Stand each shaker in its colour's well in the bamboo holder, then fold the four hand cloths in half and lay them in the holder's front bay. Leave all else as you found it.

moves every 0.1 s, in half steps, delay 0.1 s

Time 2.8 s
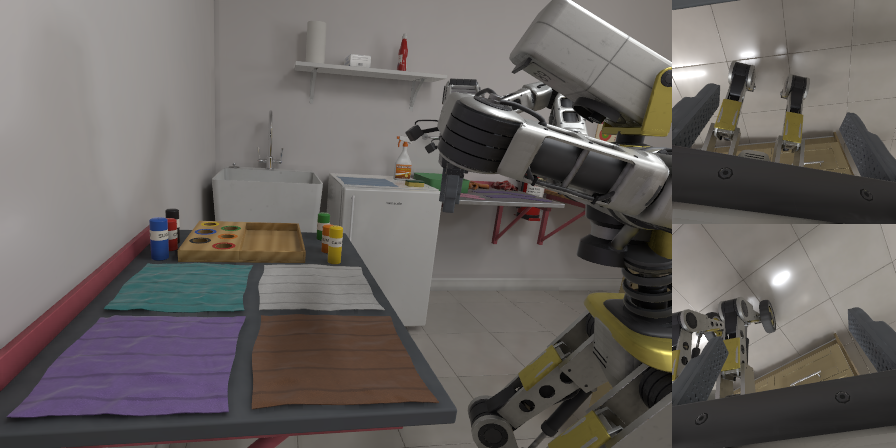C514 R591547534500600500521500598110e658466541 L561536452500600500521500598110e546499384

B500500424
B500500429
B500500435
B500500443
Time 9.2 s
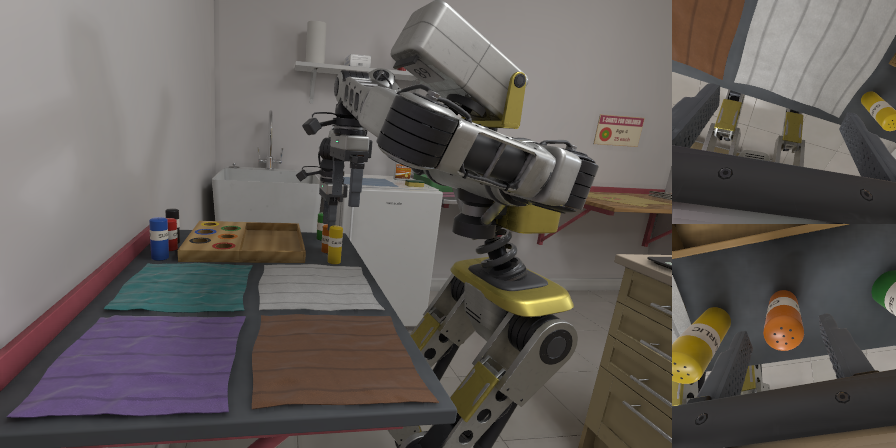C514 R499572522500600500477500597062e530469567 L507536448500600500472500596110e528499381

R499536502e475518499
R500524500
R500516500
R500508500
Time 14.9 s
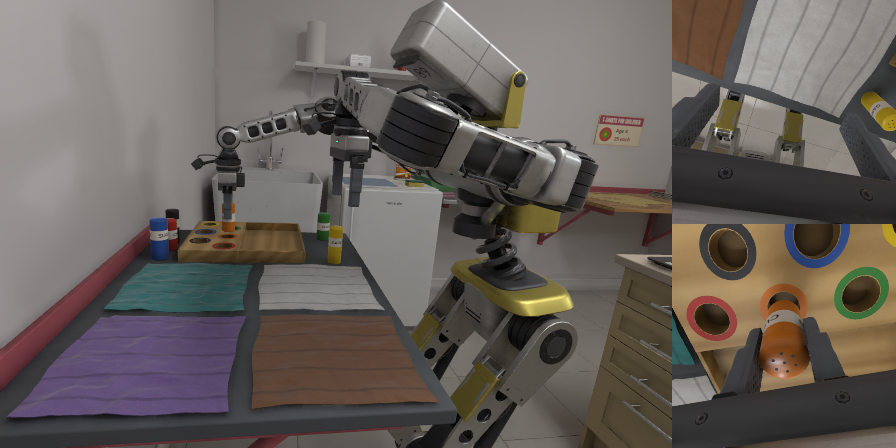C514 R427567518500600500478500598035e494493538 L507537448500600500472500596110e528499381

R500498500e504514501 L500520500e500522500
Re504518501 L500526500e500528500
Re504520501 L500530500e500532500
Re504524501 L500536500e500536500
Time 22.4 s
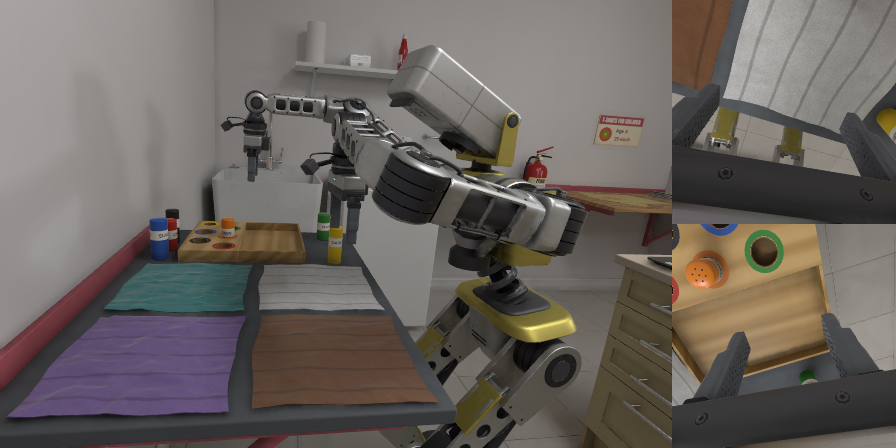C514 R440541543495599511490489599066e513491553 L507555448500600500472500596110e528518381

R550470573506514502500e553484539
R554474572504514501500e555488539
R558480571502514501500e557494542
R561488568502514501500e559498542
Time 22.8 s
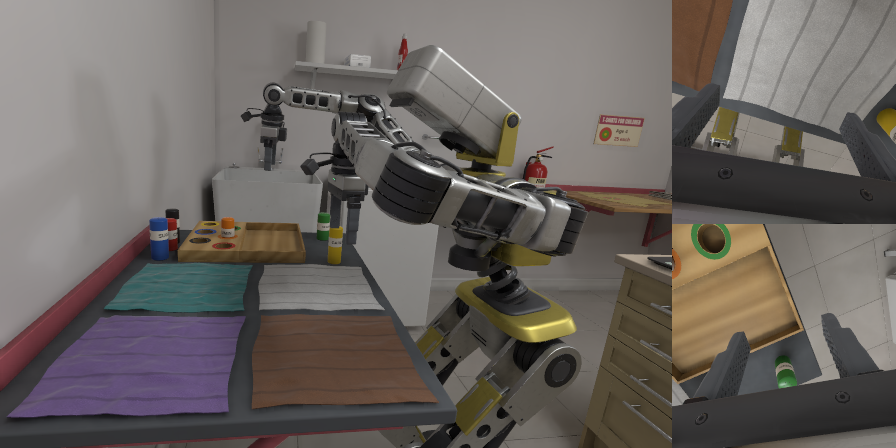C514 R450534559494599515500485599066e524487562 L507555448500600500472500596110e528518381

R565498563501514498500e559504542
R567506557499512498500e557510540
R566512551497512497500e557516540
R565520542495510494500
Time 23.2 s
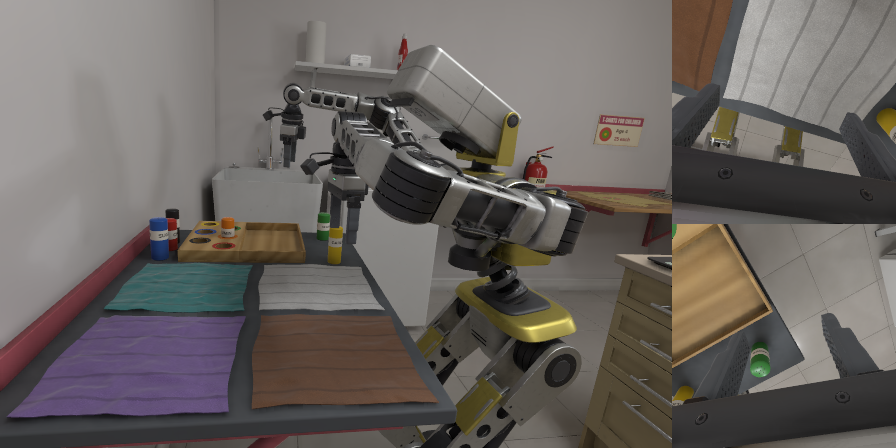C514 R464533573496599516510485598066e538488571 L507555448500600500472500596110e528518381

R561528533493508494500
R558536523493504496500
R554538514491502495500
R549540504492500493500e535542531
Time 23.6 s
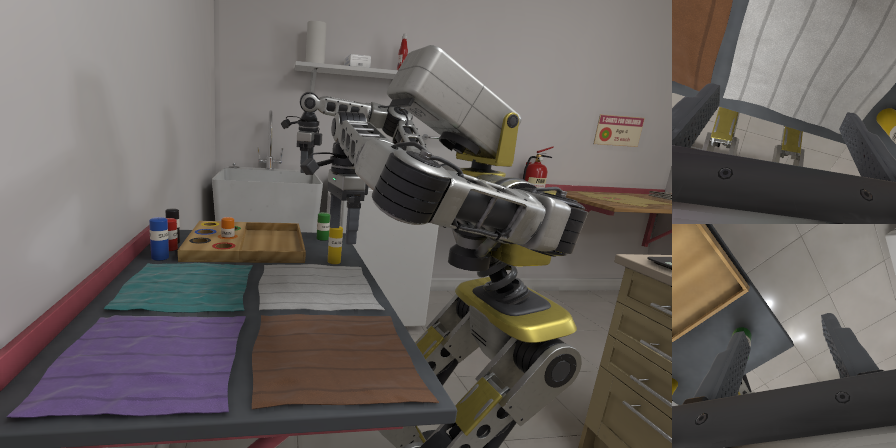C514 R479540580500599510515490598066e551496582 L507555448500600500472500596110e528518381

R541542495492498493500e529548529
R535544487491496495500e524550526
R530542482491494495500e519550522
R524540474492490498500e513550520
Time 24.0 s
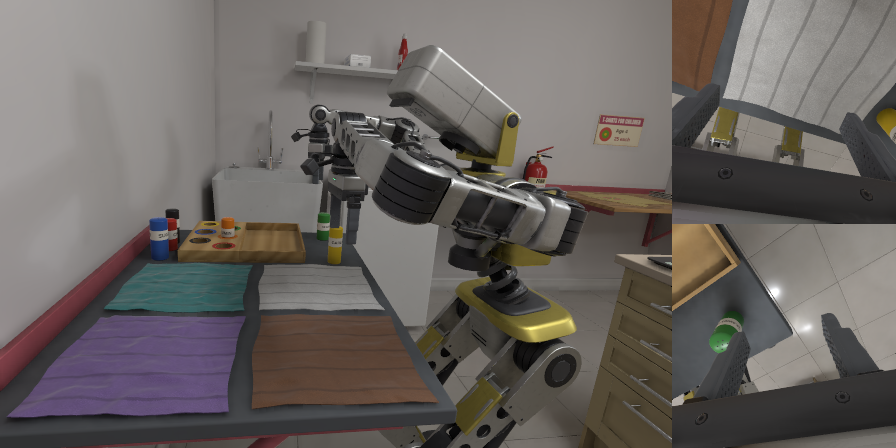C514 R487548579503600504513495599066e556504586 L507555448500600500472500596110e528518381

R519538470494488498500e508546517
R516532465494488498500e502544513
R513528464494488498500e497546512
R509524463496486499500e493538508
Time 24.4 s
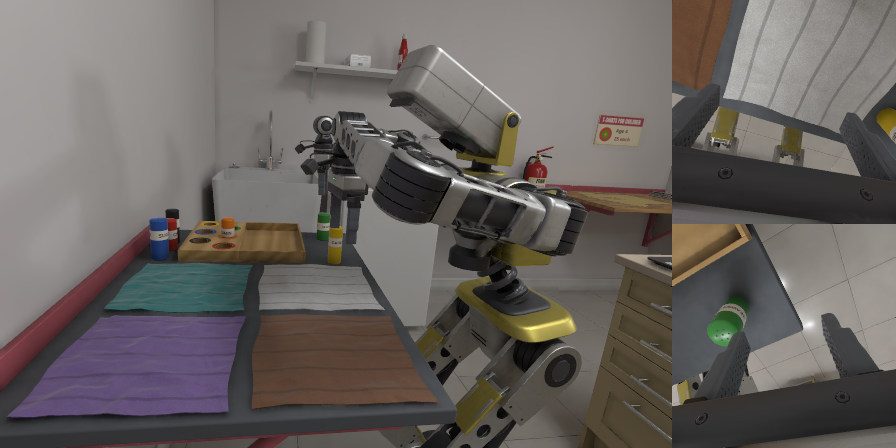C514 R491556573504600500505500600066e558514590 L507555448500600500472500596110e528518381

R507522462498486499500e492532506
R504518464498486501500e488534505
R504514466499486502500e488534505
R503510468499486502500e487526502
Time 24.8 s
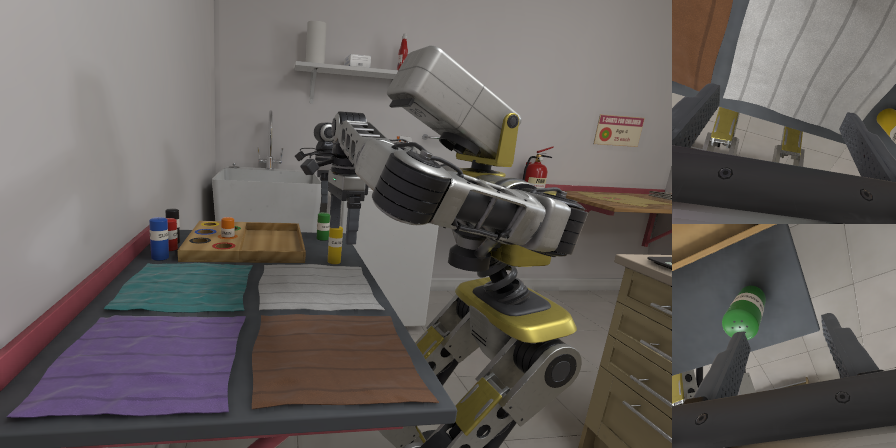C514 R493561565504600498495502600066e556522592 L507555448500600500472500596110e528518381

R501508469501486502500e485518500
R502506471501488502500e487516500
R501504475501490502500e489516501
R500502479501492502500e489514501
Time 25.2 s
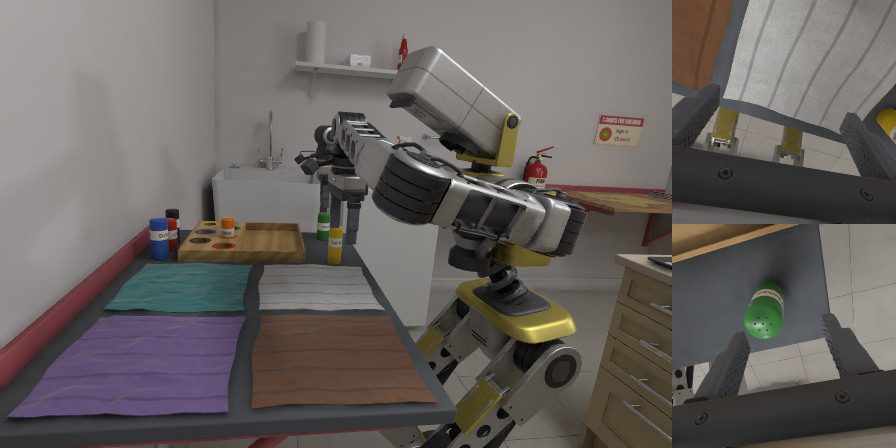C514 R493563558502600499485501599066e553527592 L507555448500600500472500596110e528518381

R501502484501492502500e492510500
R500500487499494502500e494508500
R501502490499496502500
hold
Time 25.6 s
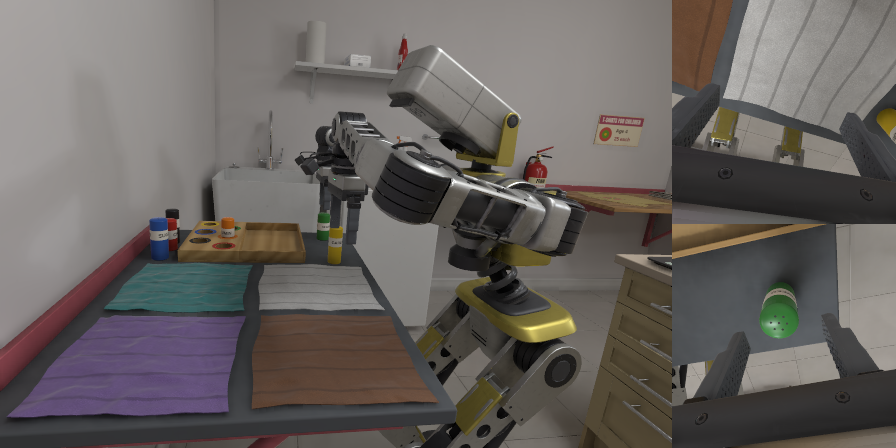C514 R493563555500600500479500598066e551529592 L507555448500600500472500596110e528518381

R501500498
hold
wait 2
R500506500
R500512500
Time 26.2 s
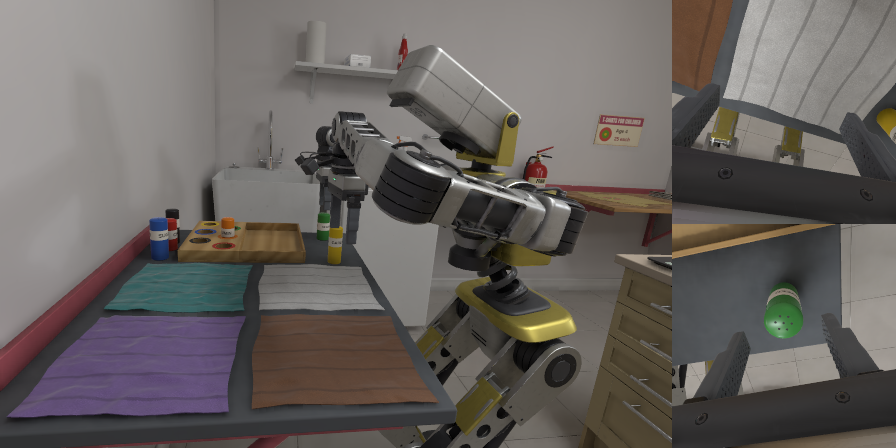C514 R494563554500600500478500598066e551530592 L507555448500600500472500596110e528518381

R500522500
R500530500
R500538500500498500500
R500544500
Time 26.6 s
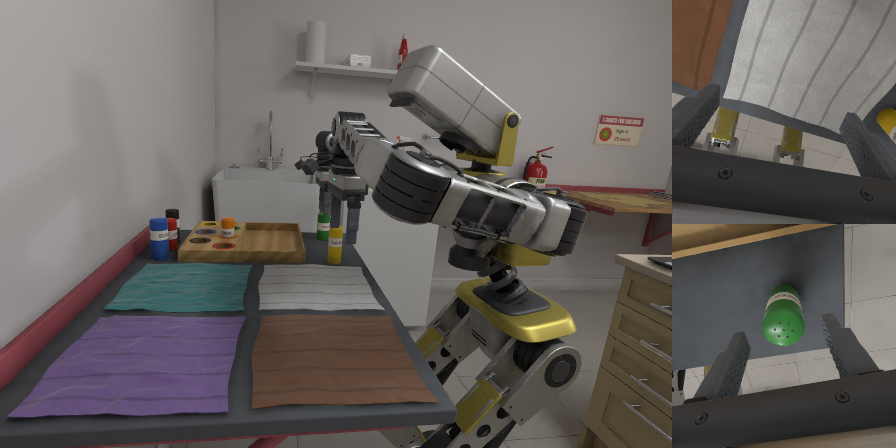C514 R493567554500600500478500598066e553529592 L507555448500600500472500596110e528518381

R499540502
R499534502
R500524500
R501516498
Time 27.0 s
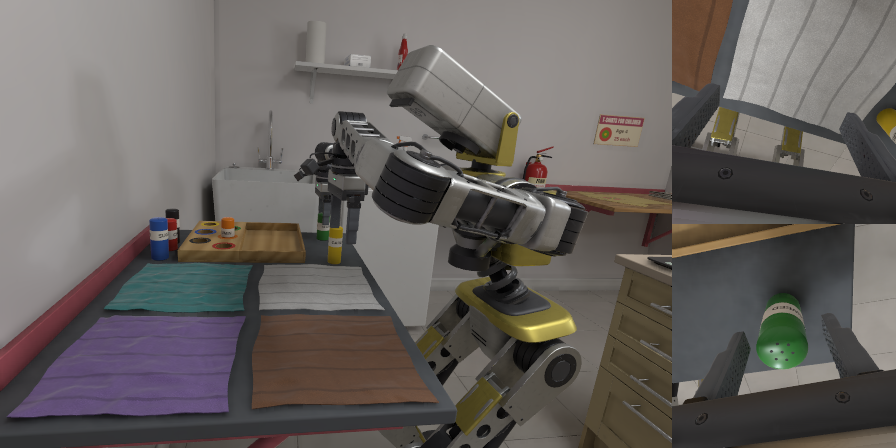C514 R493576554500600500477500597066e554529592 L507555448500600500472500596110e528518381

R500508500
R500502500
R500500500
hold
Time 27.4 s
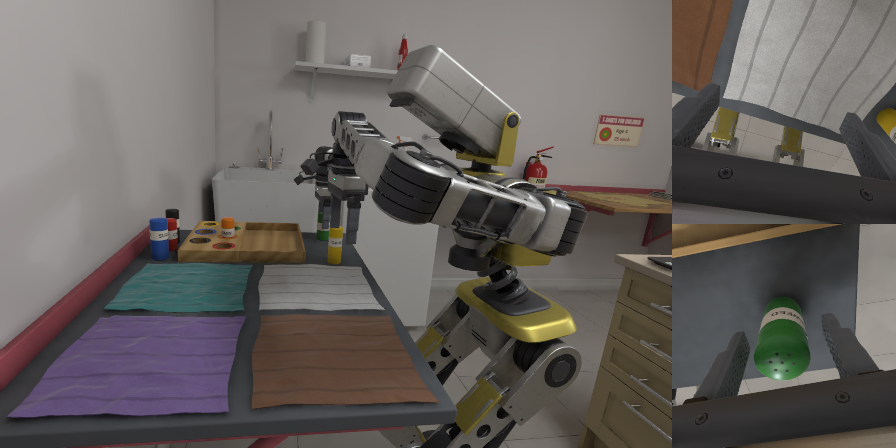C514 R493578554500600500477500597066e555528592 L507555448500600500472500596110e528518381

R500500500500500500495
hold
R500500500500500500495
hold
R500500500500500500495
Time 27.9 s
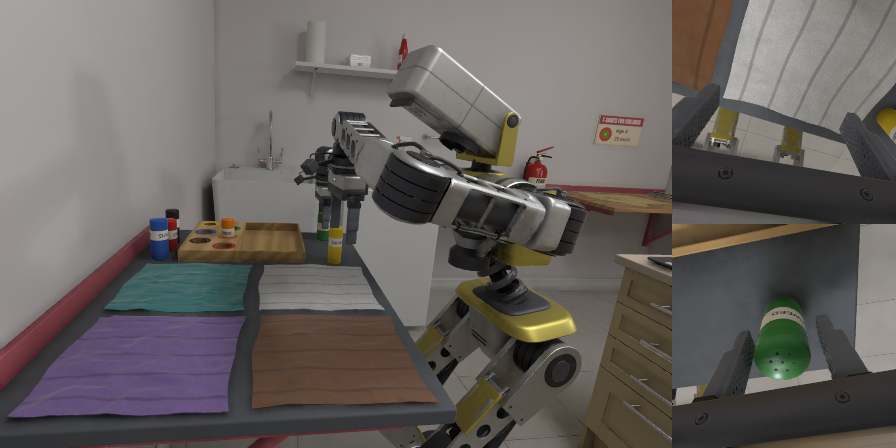C514 R494578554500600500477500597057e555528592 L507555448500600500472500596110e528518381

hold
R500500500500500500495
hold
R500500500500500500495
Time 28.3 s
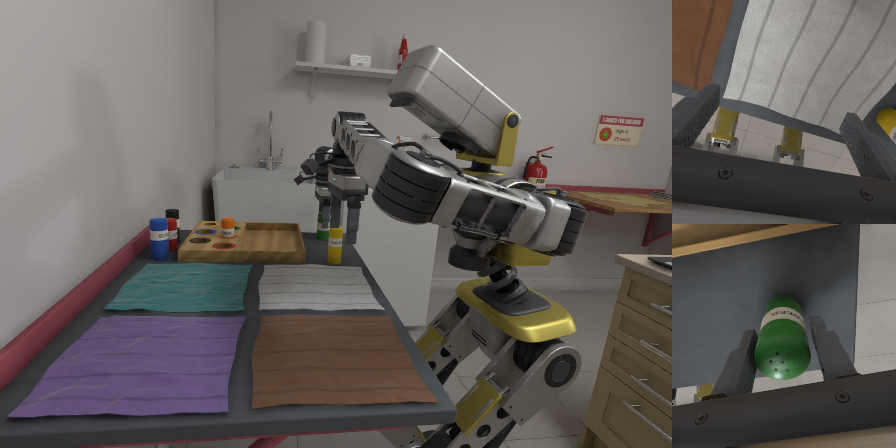C514 R494578554500600500477500597047e555528592 L507555448500600500472500596110e528518381

hold
R500500500500500500495
hold
R500500500500500500495
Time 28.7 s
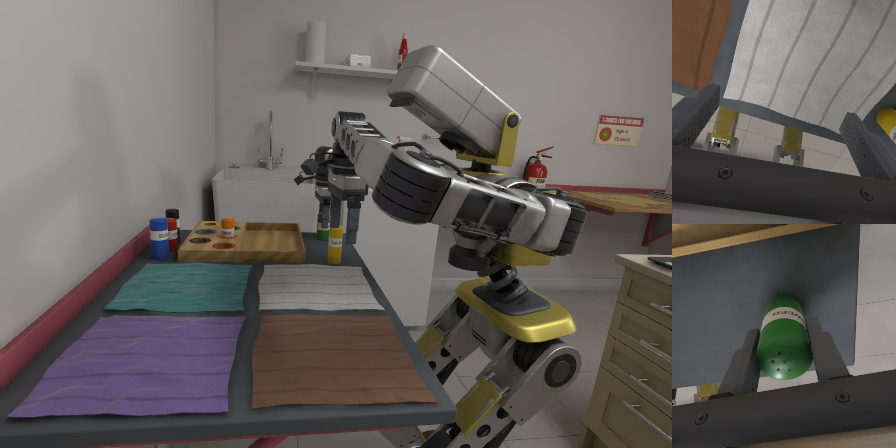C514 R494578554500600500477500597040e555528592 L507555448500600500472500596110e528518381

hold
R500500500500500500495
hold
R500500500500500500504
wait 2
R500492500
R500480500
R498464499
R496454499
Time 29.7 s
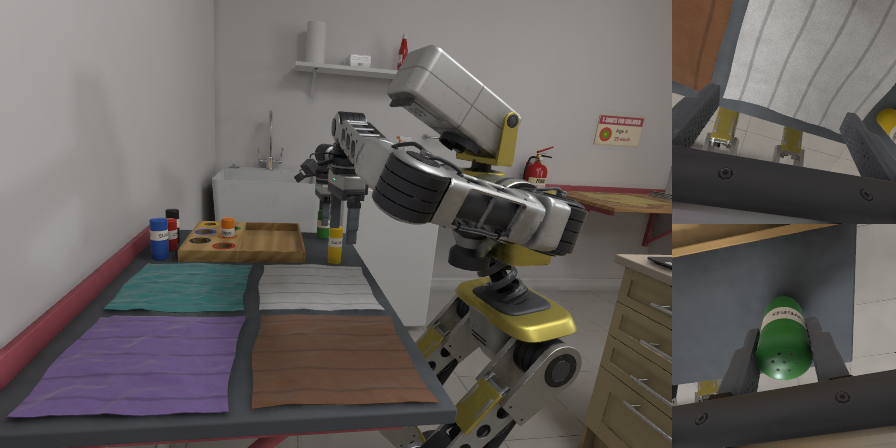C514 R494575554500600500477500597039e555528592 L507555448500600500472500596110e528518381

R487450496
R473452494
R453464490
R433478487
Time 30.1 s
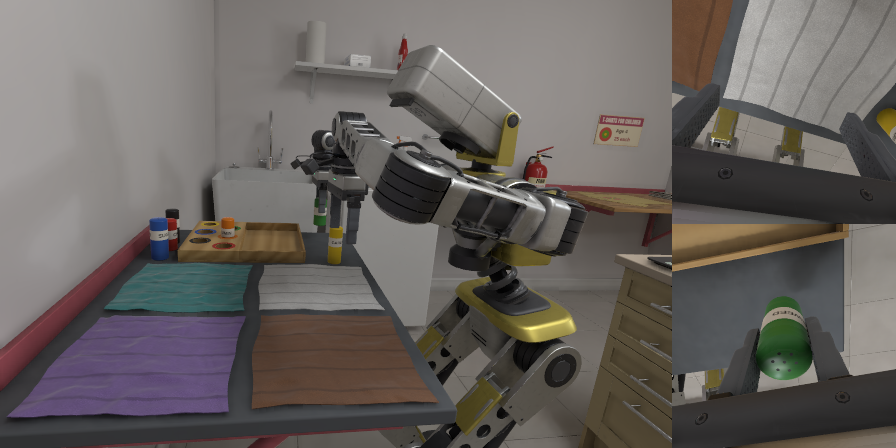C514 R489565553500600500477500597039e549529591 L507555448500600500472500596110e528518381

R417490484
R408498481
R404500480502500501500
R402500480e414510452
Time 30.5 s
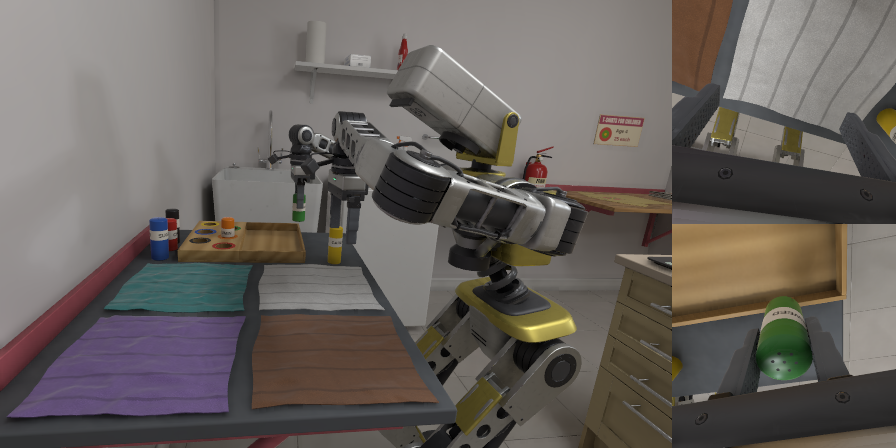C514 R471563549501600500477501597039e531533586 L507555448500600500472500596110e528518381

R402500480e420502447
R402500480
R401500482
R401500482
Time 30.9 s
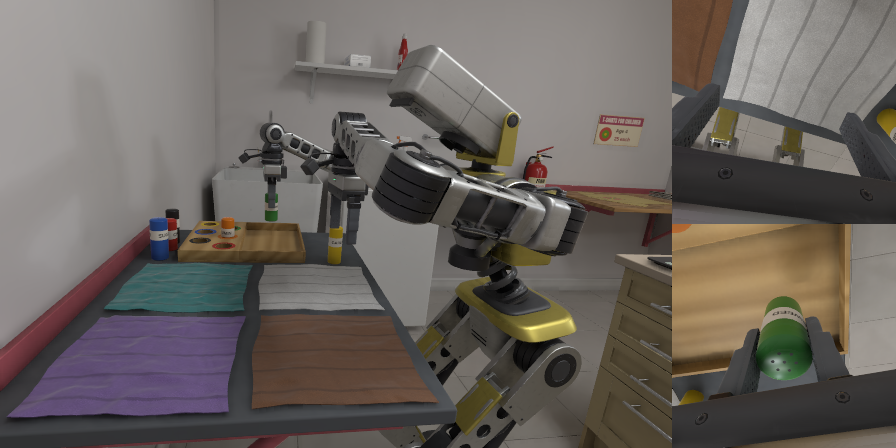C514 R450563545501600500478500597039e513535574 L507555448500600500472500596110e528518381

R406502481
R411506482
R425510486
R440514491
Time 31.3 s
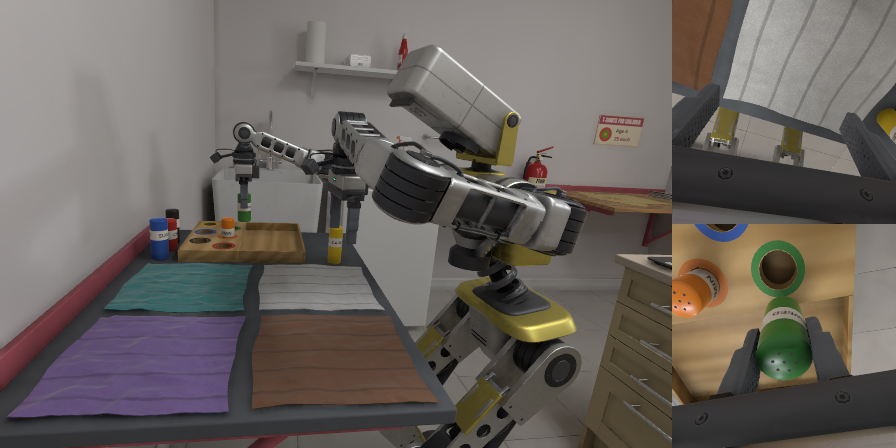C514 R429565540501600500478500597039e496531552 L507555448500600500472500596110e528518381

R460516495
R475518499
R487514500
R496510501
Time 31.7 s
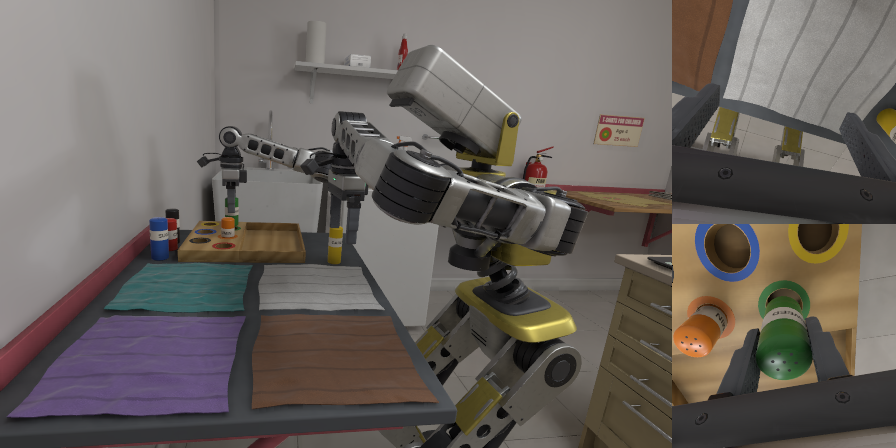C514 R423568539500600500478500597039e493530545 L507555448500600500472500596110e528518381

hold
R499500502
hold
hold
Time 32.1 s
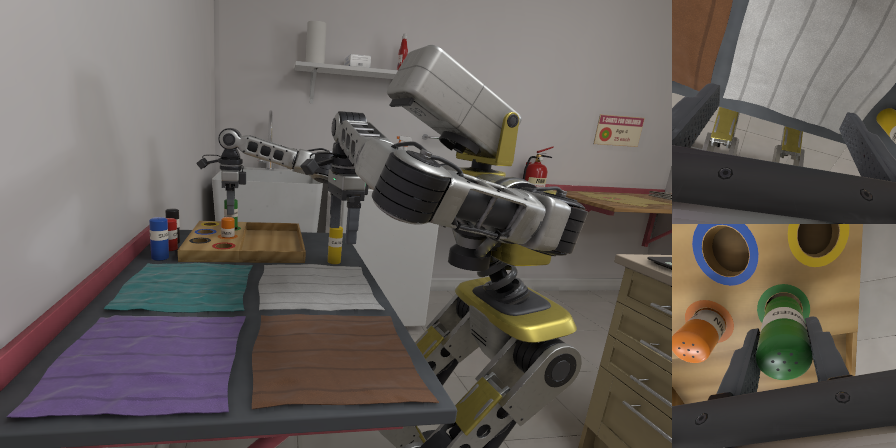C514 R423569539500600500478500597039e493531545 L507555448500600500472500596110e528518381

R500502500
R500504500
R500506500
R500508500
R500512500
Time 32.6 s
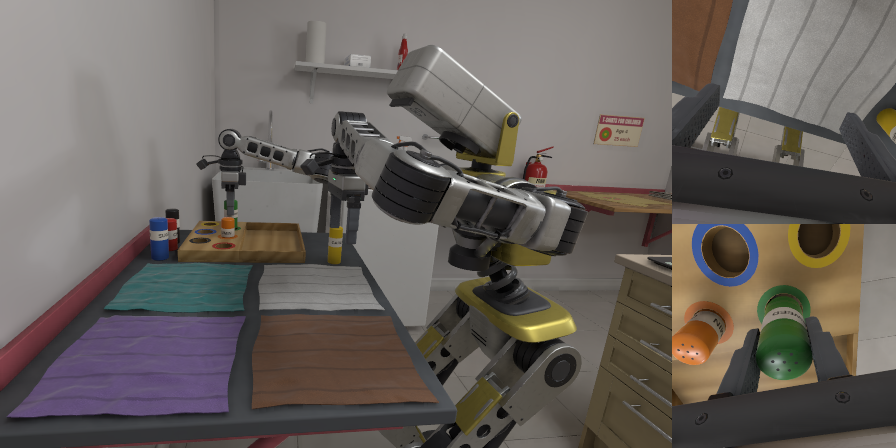C514 R423570539500600500478500597039e493531545 L507555448500600500472500596110e528518381

R500514500
R500514500
R500514500
R500514500
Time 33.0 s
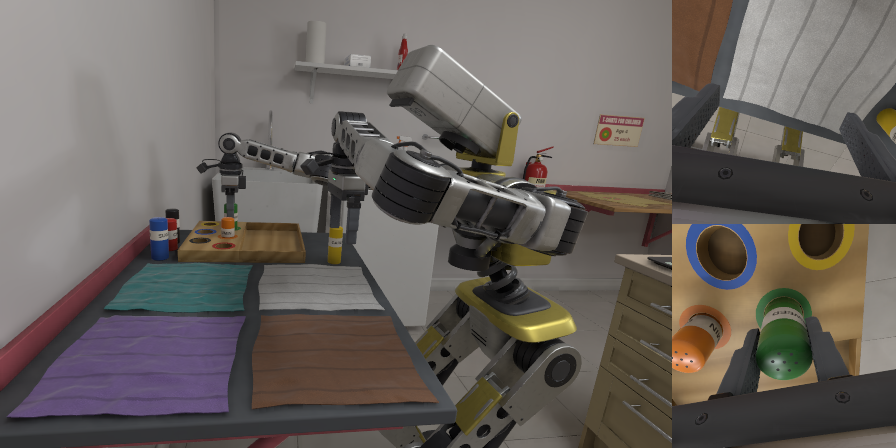C514 R423572539500600500478500597039e493533546 L507555448500600500472500596110e528518381

R500514500
R500512500
R500510500
R500508500
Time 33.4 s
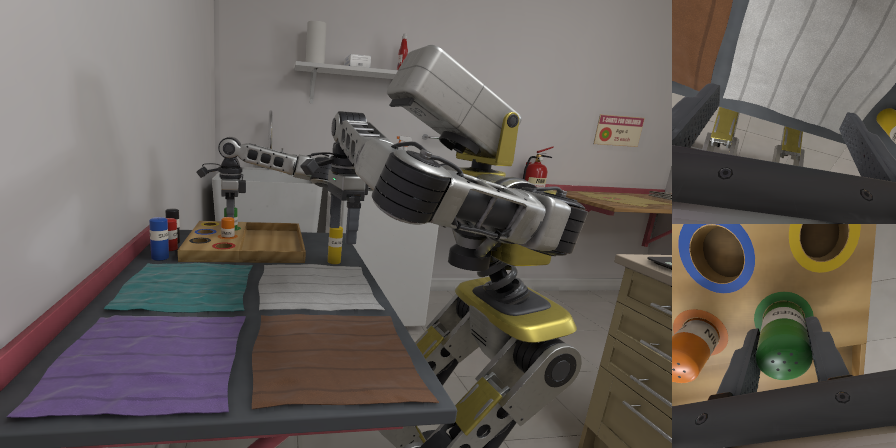C514 R423575539500600500478500597039e493534546 L507555448500600500472500596110e528518381

hold
R500502500
hold
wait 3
R500500500500500500521
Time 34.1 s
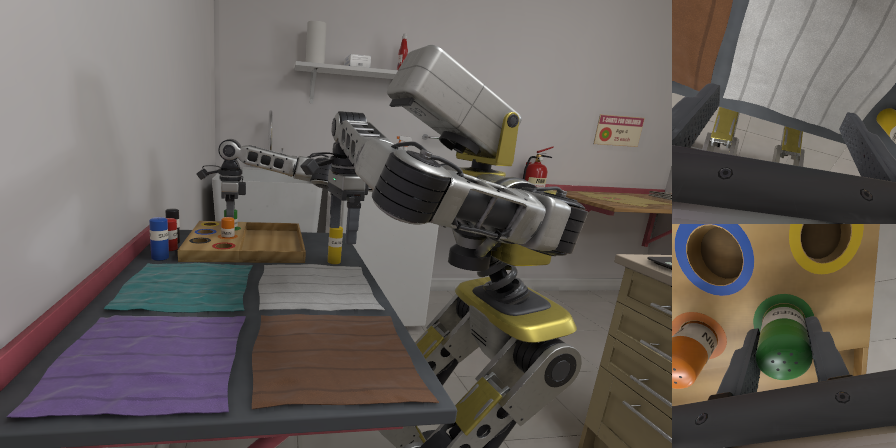C514 R423577539500600500478500597039e494535546 L507555448500600500472500596110e528518381

hold
hold
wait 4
R500498500
R500492500
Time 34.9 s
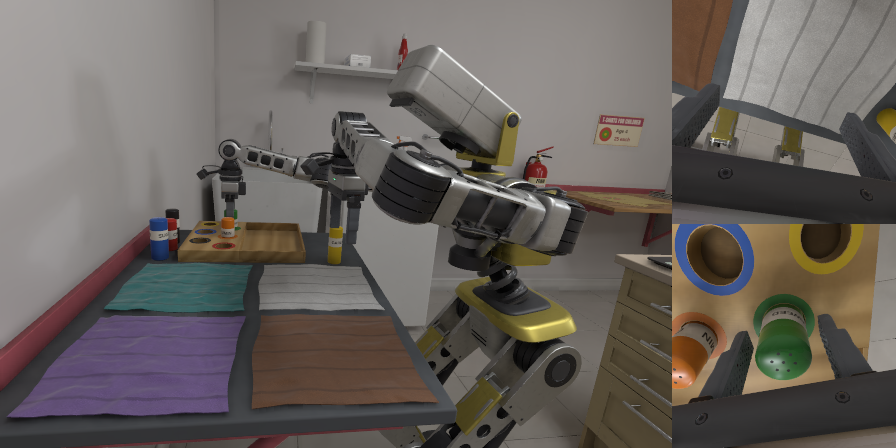C514 R423577539500600500478500597060e494535546 L507555448500600500472500596110e528518381

R500476500
R500460500
R500450500
R501448498
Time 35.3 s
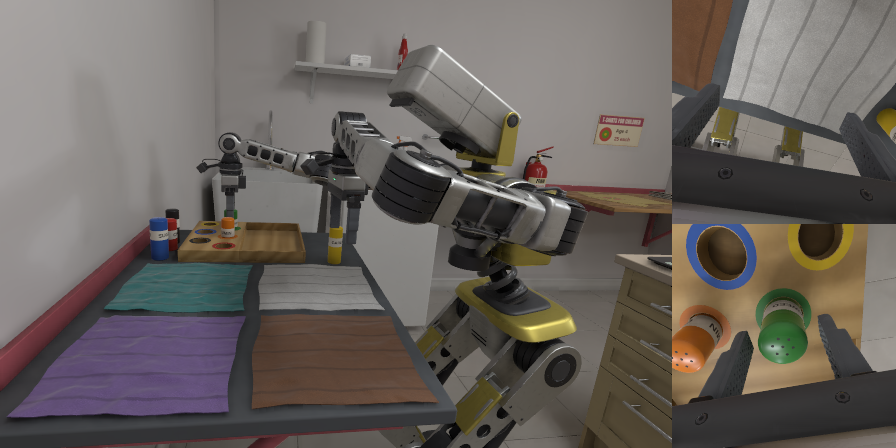C514 R423571540500600500478500597060e493532545 L507555448500600500472500596110e528518381

R501456498
R500468500
R499484502
hold
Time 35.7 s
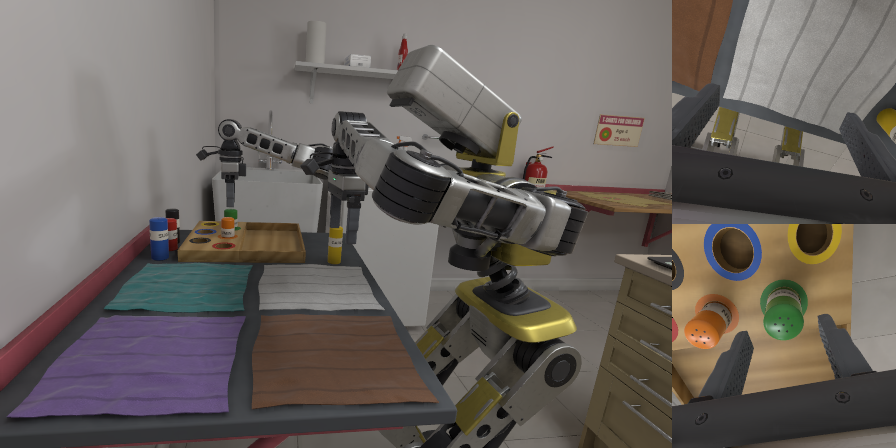C514 R423562539500600500478500597060e492527543 L507555448500600500472500596110e528518381

R500500500
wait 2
R507498498500496500500
R516496494500490500500e510504530
R528492489500484500500
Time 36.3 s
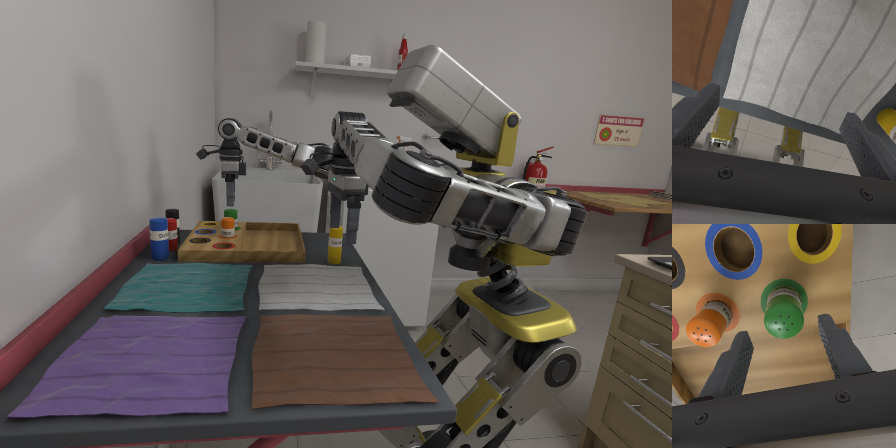C514 R424562539500600500475500597060e493527545 L507555448500600500472500596110e528518381

R540488485500478500500
R553484482498472499500
R560484480498468499500e528504554
R561486476500466500500e531492551
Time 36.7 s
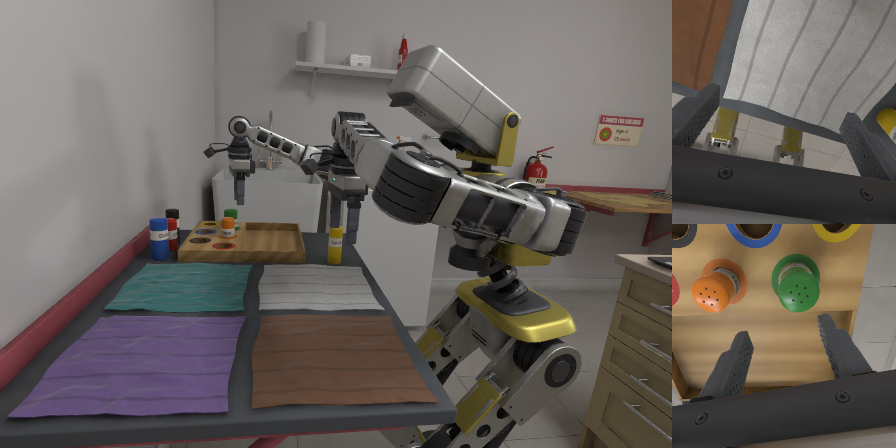C514 R432559536500600500461500592060e497530554 L507555448500600500472500596110e528518381

R560490474501464498500e533482545
R558494471499464498500e531484538
R558500471499464498500
R556502471498464499500
